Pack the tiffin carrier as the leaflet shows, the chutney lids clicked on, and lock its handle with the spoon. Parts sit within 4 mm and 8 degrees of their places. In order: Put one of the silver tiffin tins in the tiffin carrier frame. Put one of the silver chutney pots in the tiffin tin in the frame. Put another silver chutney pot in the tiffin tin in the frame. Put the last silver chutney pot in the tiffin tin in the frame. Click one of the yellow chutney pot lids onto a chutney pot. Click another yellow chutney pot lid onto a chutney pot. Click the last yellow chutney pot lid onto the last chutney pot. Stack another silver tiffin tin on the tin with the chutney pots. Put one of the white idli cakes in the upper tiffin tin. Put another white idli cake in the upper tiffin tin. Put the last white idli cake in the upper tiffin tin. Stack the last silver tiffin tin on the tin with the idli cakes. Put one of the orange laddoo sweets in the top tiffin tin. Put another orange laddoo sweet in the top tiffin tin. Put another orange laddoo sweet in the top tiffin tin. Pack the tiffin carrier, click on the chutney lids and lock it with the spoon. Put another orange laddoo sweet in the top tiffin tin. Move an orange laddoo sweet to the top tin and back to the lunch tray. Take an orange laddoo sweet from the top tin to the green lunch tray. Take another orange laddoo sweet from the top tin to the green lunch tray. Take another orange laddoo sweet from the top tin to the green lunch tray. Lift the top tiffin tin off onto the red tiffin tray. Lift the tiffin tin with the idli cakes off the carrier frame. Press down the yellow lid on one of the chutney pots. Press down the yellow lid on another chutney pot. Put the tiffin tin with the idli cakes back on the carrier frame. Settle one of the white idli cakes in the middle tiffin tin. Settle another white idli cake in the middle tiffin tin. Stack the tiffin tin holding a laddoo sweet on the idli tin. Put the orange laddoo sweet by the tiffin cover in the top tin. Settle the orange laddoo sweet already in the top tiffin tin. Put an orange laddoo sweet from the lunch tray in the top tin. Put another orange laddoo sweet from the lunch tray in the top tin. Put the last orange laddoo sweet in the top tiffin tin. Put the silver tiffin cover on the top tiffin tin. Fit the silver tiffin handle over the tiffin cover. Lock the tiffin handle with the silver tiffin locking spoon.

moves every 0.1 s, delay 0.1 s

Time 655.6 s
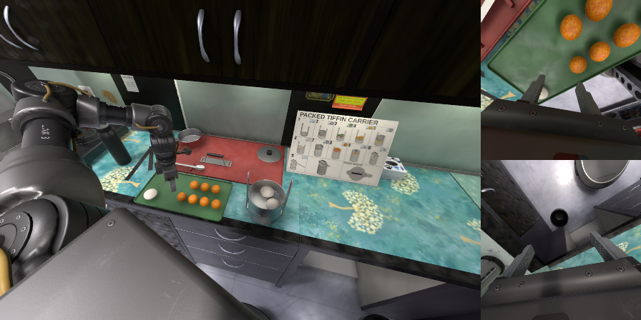C544 R651588222500600500416500554110e624493170 L425648363487599493544500410060e389549343 E533544

L447514501498512504500
L458512501499509503500
L472508501500507503500
L484504500
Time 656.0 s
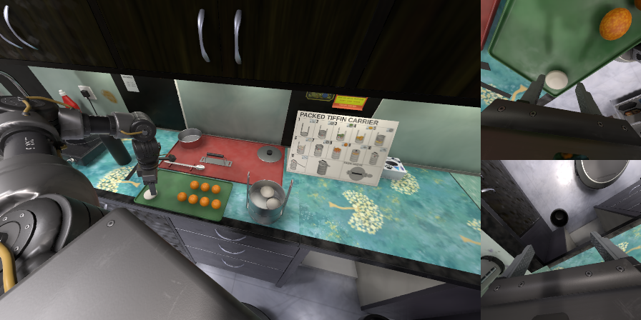C544 R651588222500600500416500554110e624493170 L406653363482598494531500405060e380554335 E533544

L493502500
hold
L500500500500500500500
hold
hold
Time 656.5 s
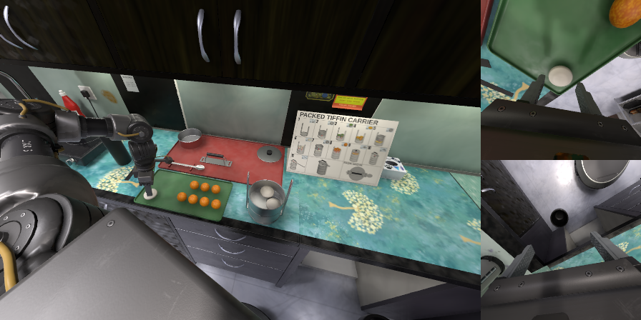C544 R651588222500600500416500554110e624493170 L403654363480598494528500404060e378555333 E533544

hold
hold
L501500500
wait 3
L499502500500500500510
Re500500501 L499505500e500505500
L497512499
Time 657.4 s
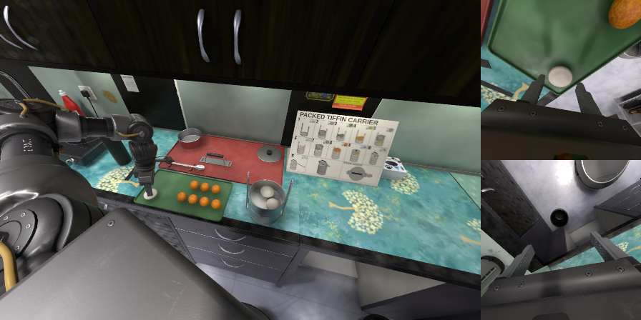C544 R651588222500600500416500554110e624493170 L403654363480598494528500404060e378555333 E533544

L496519498
L495522498
L496521499
L496515499
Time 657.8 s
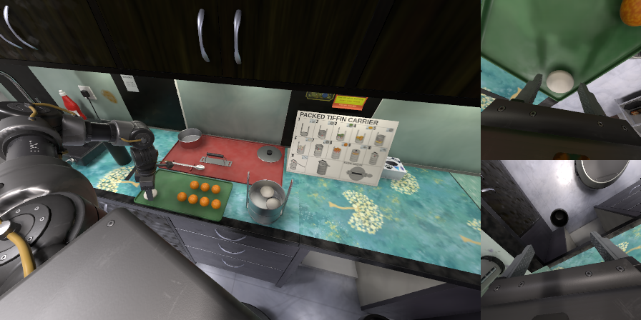C544 R651588222500600500416500554110e624493170 L401661362480598494528500404070e379557334 E533544

L498509499e501506499
L499504500
hold
L500500500
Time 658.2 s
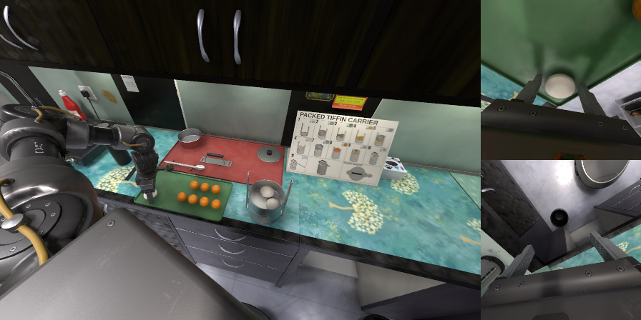C544 R651588222500600500416500554110e624493170 L401665362480598494529500404070e380559334 E533544

hold
hold
L500500500500500500477
hold
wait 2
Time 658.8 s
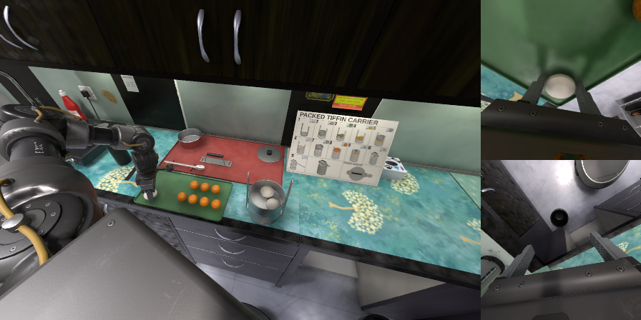C544 R651588222500600500416500554110e624493170 L401665362480598494528500404056e380559334 E533544

L500498500
L500495500
L503489499
L508482498
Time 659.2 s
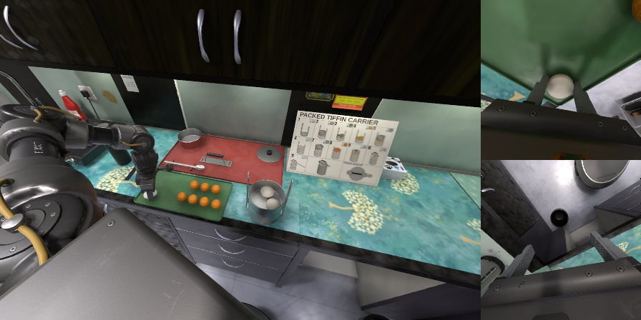C544 R651588222500600500416500554110e624493170 L401664362480598494528500404048e380559334 E533544

L519477494500501500500
L532475490
L544475487
L551476485500501500500
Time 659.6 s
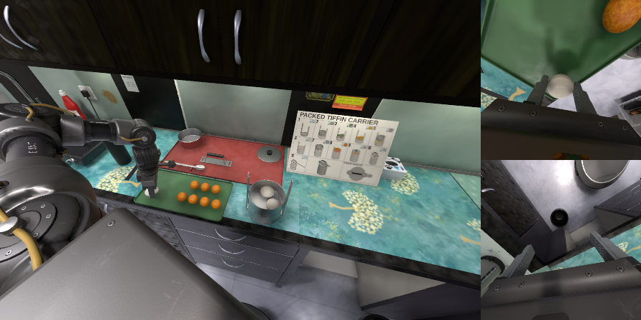C544 R651588222500600500416500554110e624493171 L407656360480598495528500404048e380557334 E533544

Re500500501 L555477484e531489527
Re500500501 L556478484499502500500e538483531
L556479485e544477532
L555480484e551475531
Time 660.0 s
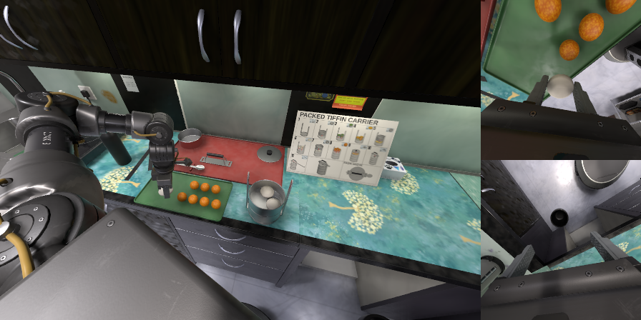C544 R651588222500600500416500554110e624493171 L428647355480598495526501404048e390553343 E533544

L556480484e556473529
L557481484e559472526
L556483484
L557482484500500500500
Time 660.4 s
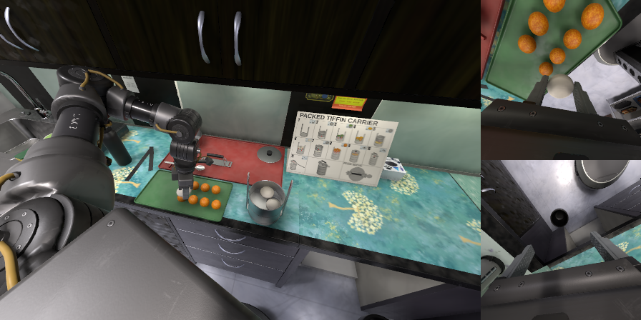C544 R651589222500600500416500554110e624493171 L449640349480598495526500403048e410544355 E533544

L558484483e564479513
L557486482e568475507
L556487480e565478503
L556488478e562486500
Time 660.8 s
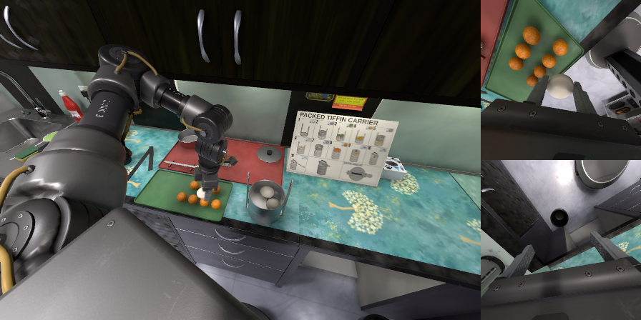C544 R651588222500600500416500554110e624493170 L471634342480598495526501403048e435535360 E533544

L556491477500501500500e562491497
L556494477
L555497480499502500500
L554500486
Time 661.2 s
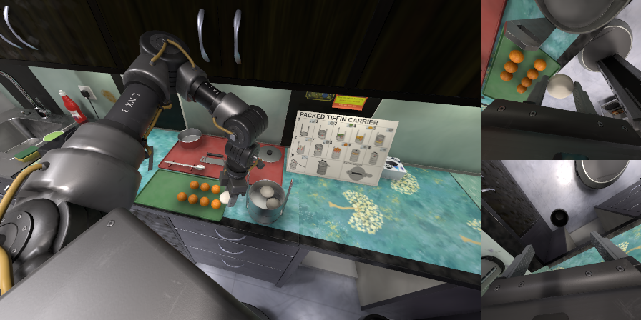C544 R651588222500600500416500554110e624493171 L492630334479598495525501403048e460531359 E533544

L550505499
L542509514500499499500
L531511526
L520512533e510506498
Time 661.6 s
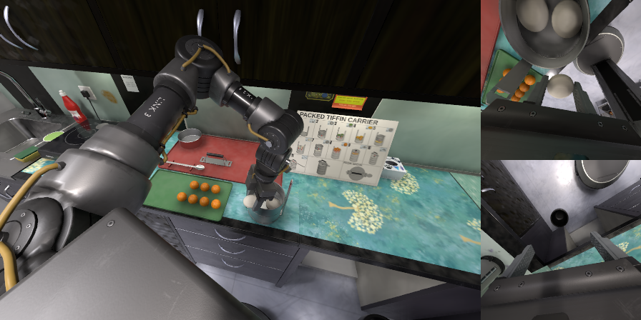C544 R651588222500600500416500554110e623493171 L512631332479598495524500403048e477533356 E533544

L511510530501499499500
L505506521501499500500
L502502510
hold
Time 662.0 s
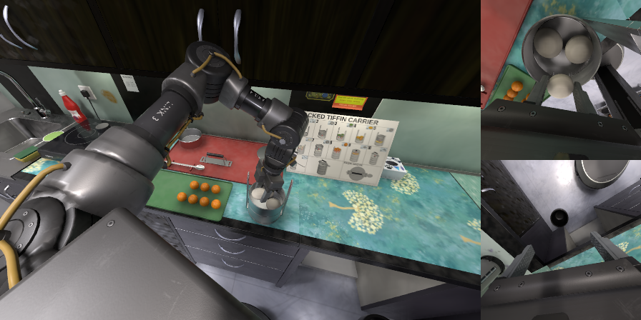C544 R651588222500600500416500554110e624493170 L518635342480598495525500403048e480535355 E533544

hold
L499500500
hold
hold
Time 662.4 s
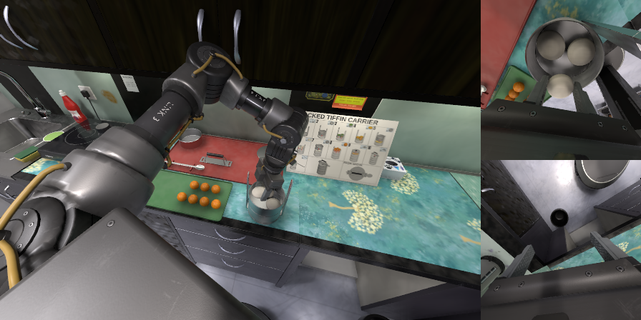C544 R651588222500600500416500554110e623493171 L518635343479598495525500403048e480535355 E533544

hold
L500503500
L500508500
L500516500
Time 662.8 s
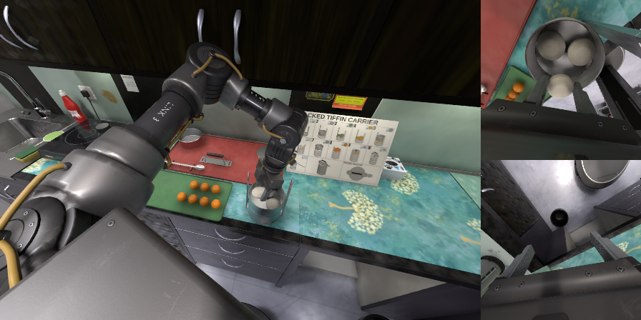C544 R651588222500600500416500554110e623493171 L518636344480598495525500403048e480535355 E533544

L499522500
L498524500
L497523499
L498519499
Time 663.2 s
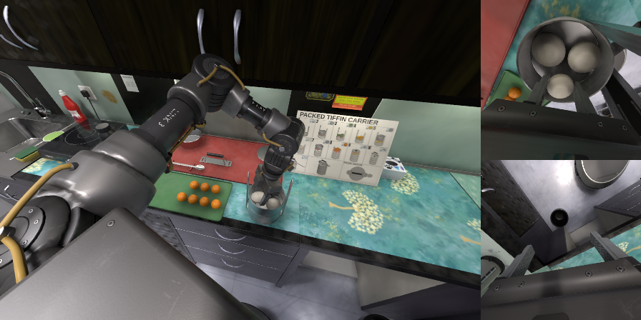C544 R651588222500600500416500554110e623493170 L518644343479598495525500403048e482541355 E533544

L499514499
L500509500
L500506500
L500503500
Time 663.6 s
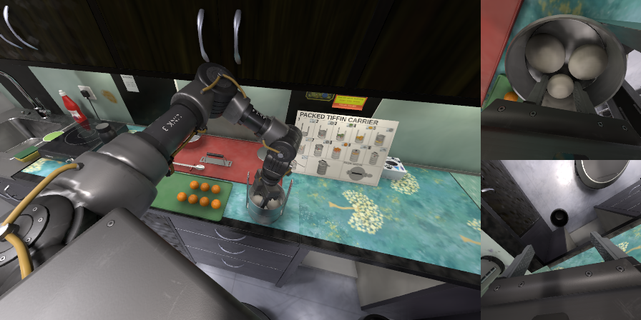C544 R651588222500600500416500554110e623493171 L517649343480598495525500403048e482545356 E533544

L500501500
hold
hold
L500500500500499500512
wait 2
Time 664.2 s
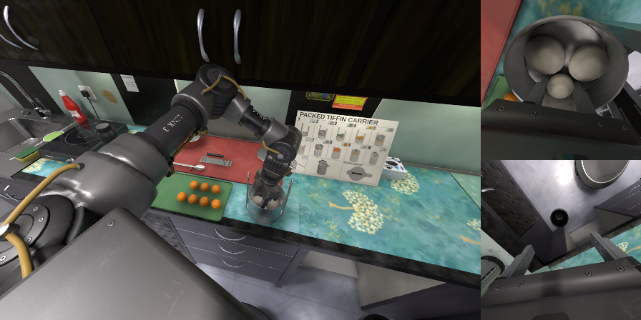C544 R651588222500600500416500554110e623493171 L517650343480598495526500403048e483546356 E533544

hold
L499498500
L499495500
L500486500
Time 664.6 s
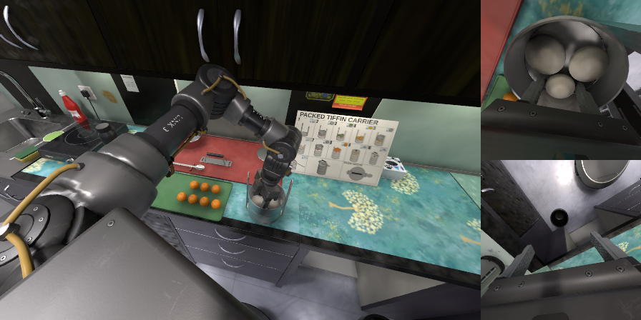C544 R651588222500600500416500554110e623493171 L517650343480598495526500403060e482546356 E533544

L500475500
L500466502500500499500
L500464504500499498500
L499469513501495495500
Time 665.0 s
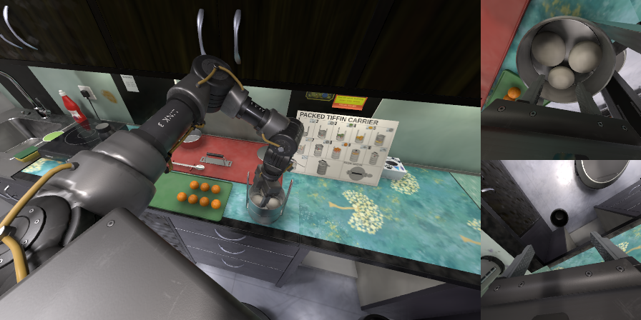C544 R651588222500600500416500554110e623493170 L517641343480598495526500403060e480540356 E533544

L497476525503490490500
L492483537505486486500e451488510
L487489543507485484500
L478494545508485483500
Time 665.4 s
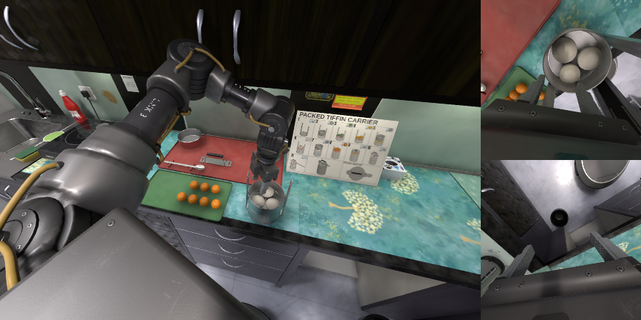C544 R651588222500600500416500554110e623493171 L516631352492600497537500407060e467533359 E533544

L470499544509486482500
L462502543510487483500
L457506540510489485500
L454508539509490487500e428517491
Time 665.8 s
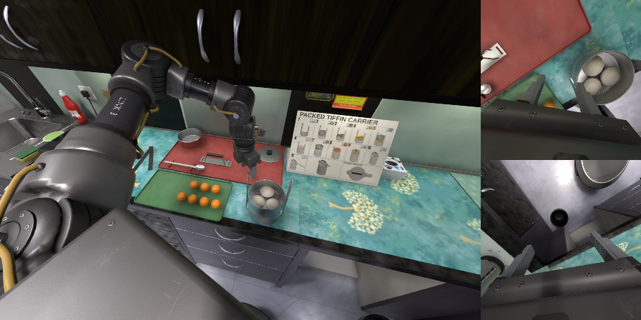C544 R651588222500600500416500554110e624493170 L506630369514599509554500416060e441536361 E533544

L453510538508491489500e432516486
L453510538508492490500
L453510537507492492500
L454510539506492493500
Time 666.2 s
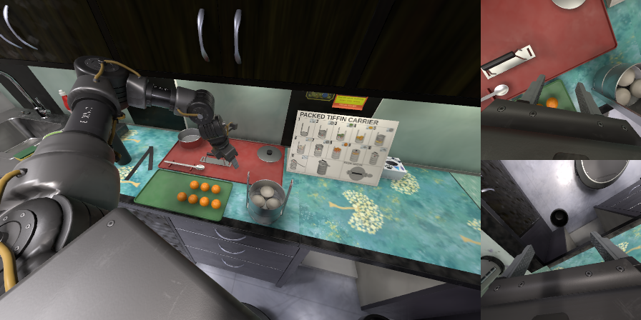C544 R651588222500600500416500554110e624493170 L488633384527594522564500423060e415542356 E533544

L455510541506492494500
L457510543506492495500
L457509544505492496500
L458509545504492496500
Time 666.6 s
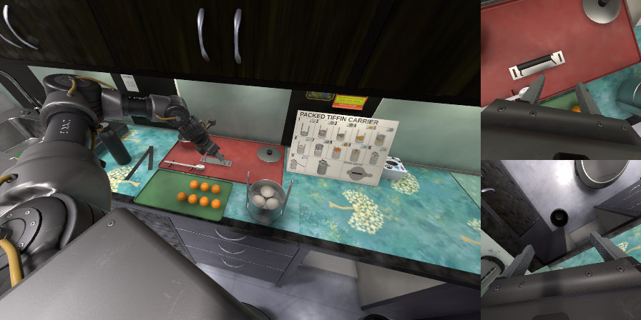C544 R651587222500600500416500554110e624492170 L471637399532589532571500430060e400549350 E533544

L459509546504493496500
L461510547504494497500
L462510548505496497500
L463509548505497496500
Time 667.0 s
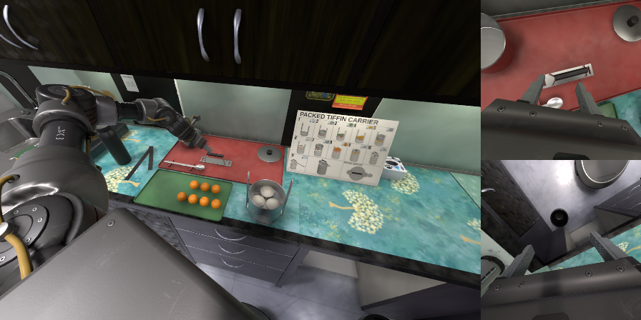C544 R651587222500600500416500554110e623492171 L455641417533586540578500437060e395553347 E533544

L464509548505499496500
L467508544505500496500
L473507537505501497500
L480506527504501498500
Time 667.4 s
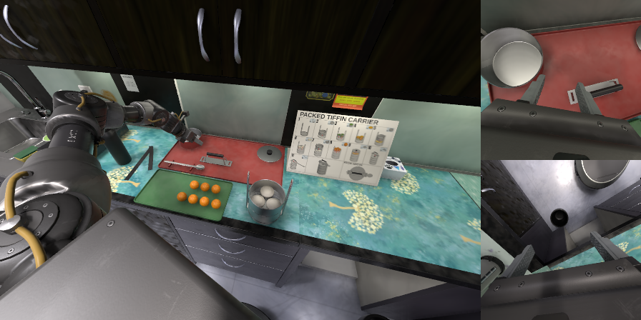C544 R651587222500600500416500554110e623492170 L441644435536582545579499438060e399558349 E533544

L488504517
L495502509502500499500
L499500503
hold
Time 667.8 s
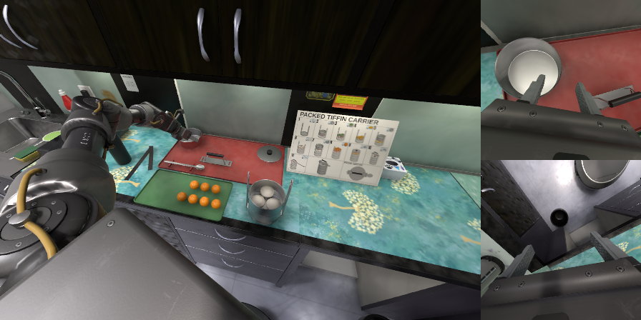C544 R651587222500600500416500554110e623492170 L435646443538579548578500438060e403563351 E533544

hold
L502502502500500500470
L504506504
L507514509
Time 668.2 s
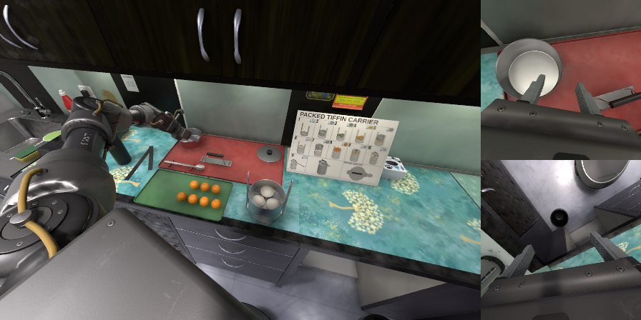C544 R651587222500600500416500554110e623492171 L435646443538579548578500438057e403563352 E533544

L509520513
L511524515
L511523514
L508517510
